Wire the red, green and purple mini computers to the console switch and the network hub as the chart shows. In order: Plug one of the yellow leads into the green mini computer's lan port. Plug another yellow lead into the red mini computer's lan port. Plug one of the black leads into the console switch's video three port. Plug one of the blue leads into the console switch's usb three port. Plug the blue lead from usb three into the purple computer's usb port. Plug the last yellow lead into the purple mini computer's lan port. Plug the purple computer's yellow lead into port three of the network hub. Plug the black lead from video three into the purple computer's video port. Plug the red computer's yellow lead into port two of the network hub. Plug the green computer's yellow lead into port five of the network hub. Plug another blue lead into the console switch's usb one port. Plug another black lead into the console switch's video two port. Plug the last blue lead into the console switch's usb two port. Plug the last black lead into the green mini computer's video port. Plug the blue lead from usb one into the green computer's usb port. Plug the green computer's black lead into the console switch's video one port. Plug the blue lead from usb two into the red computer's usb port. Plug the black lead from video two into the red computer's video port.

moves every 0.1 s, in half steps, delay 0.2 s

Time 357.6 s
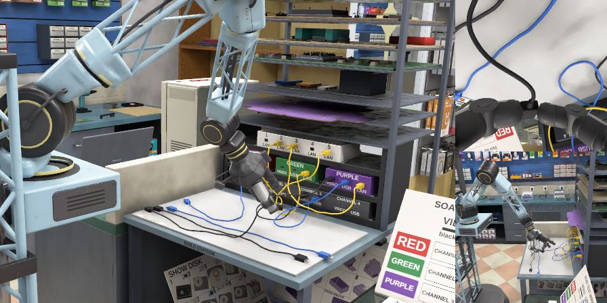C513 R530621610555582517486489598013t500480658i530597675m500516660r470609670e500471530

R437482575500464496500t500510495i500499500m500485492e487492529
R440486580499464497500e490498532
R443492581499462497500
R450496580501462498500i500499501r500499500
R456502577501462498500
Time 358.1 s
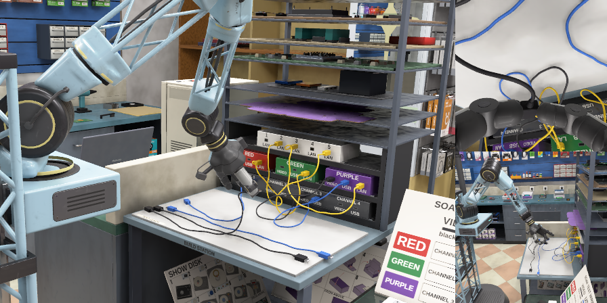C513 R515617628550580532457491590013t500480658i530596675m500516660r470609670e497469536

R466504573500464500500
R477510572501464503500i500499501r500495503
R490516571501464503500r500493504
R506522569501466503500
R523526569501474503500
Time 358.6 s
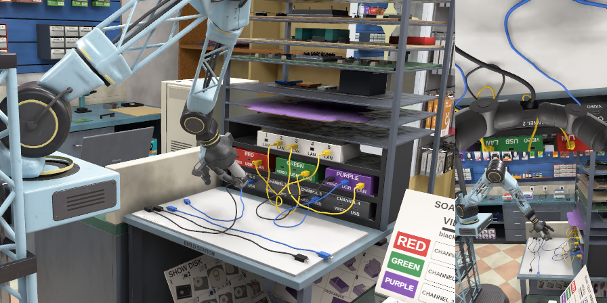C513 R506618648538580546430492571013t500480658i530596676m500516660r470606671e498472545

R538530568501484503500r500497501
R548530565
R553530563r500497501
R554528559r500496502
R550526555
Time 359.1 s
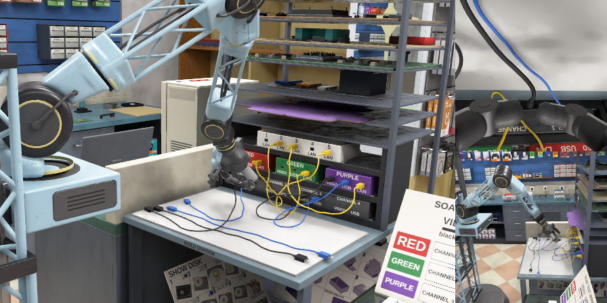C513 R515626667529581552420491559013t500480658i530595677m500516660r470599675e501483556

R545522551
R539520545
R535518537
R527514530
R520510525
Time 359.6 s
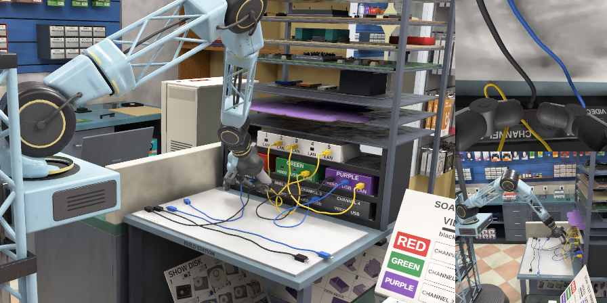C513 R526632680528581552420491559013t500480658i530595677m500516660r470595676e500490568

R515506516t500509495m500487493r500499500
Rt500506497i500499500m500491496r500498500
Rt500505497m500493496r500499500
R500498500
Rm500492496
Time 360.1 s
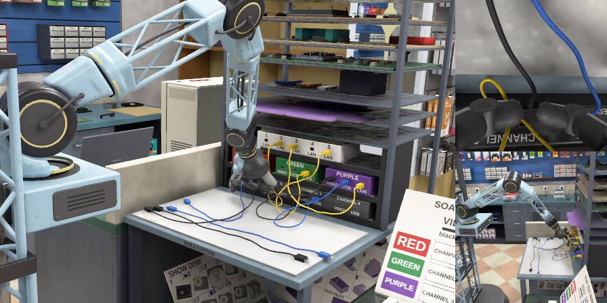C513 R529634684529581552420491559013t500480658i530594677m500516660r470593677e500492571

hold
hold
R495504507505496504500
R492506514510492508500
R496506516513492511500t500506497
R502498518513492511500t500507497m500490495r500501500
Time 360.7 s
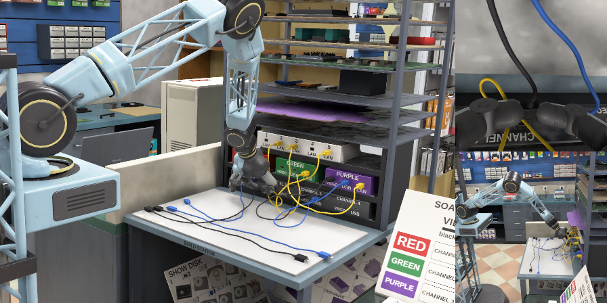C513 R528634685526580554419488557013t500480658i530594677m500516660r470594676e502495569

R504498512t500508496m500489494
R508496507t500507497m500490495
R510494497502498501500t500506497m500491496r500499500
R514488490t500505497m500492496
R519486484
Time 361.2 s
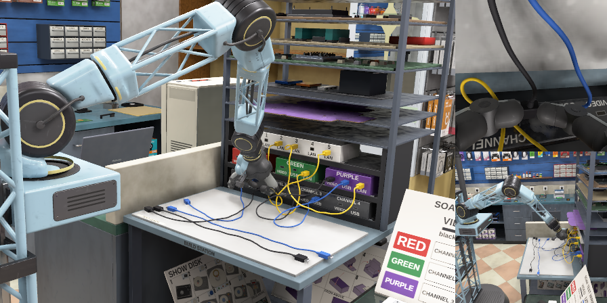C513 R529634688519578560417480553013t500480658i530594677m500516661r470595676e506498566

R519486484
R519486484
R518488486
R505496493
R490506503t500506497m500491495
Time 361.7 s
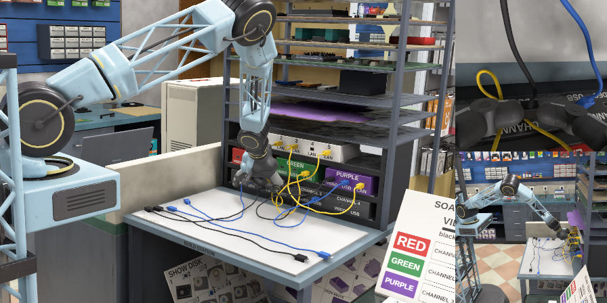C513 R534631685519577561417479552013t500480658i530594677m500516661r470594676e506494563

R484512509m500490495
R482514508t500505498m500492496e505514504
hold
R493504502
hold
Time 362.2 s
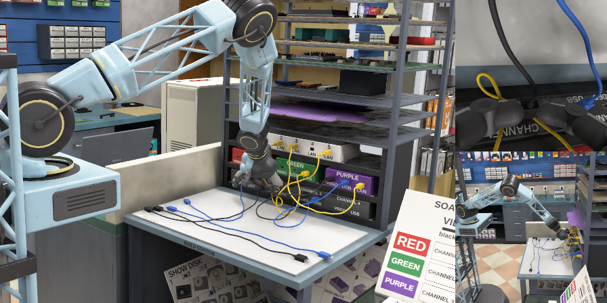C513 R531633685519577560417479552013t500480658i530594677m500516661r470594676e506497563

hold
hold
R493496491
R486492480500502500500
R476486463
